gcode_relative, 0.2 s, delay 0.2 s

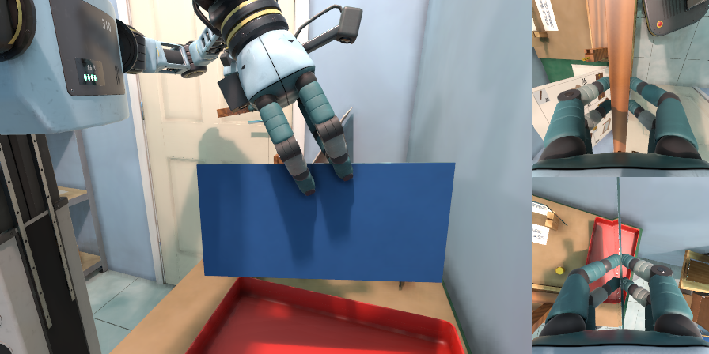R 454 -290 252, 42 -26 -87, -16 -96 21, 0, tips 19 -6 129, 19 6 131, -19 5 129, -19 -7 128. L 375 223 286, 16 -7 -98, -91 37 -17, 17, tips 19 16 131, 19 -17 131, -19 -17 131, -19 16 130. Base. Camera 387 -546 328, 4 95 -29, 100 -5 -1

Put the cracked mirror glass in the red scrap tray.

T1 G91 G1 X-0.5 Y-1.5 Z-22.8 A-0.1 B-0.5 C-1.5 S0.6
T2 G91 G1 X0.0 Y0.0 Z0.0 A0.0 B0.0 C0.0 S2.2
